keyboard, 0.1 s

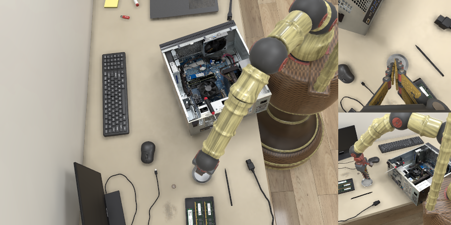R -27 1462 402, -7 98 17, 82 16 -55, 0. Camera 1541, -11 90 41, 99 12 0

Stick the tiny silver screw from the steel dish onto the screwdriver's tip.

> d3 r6 w3 i3 e2 j2
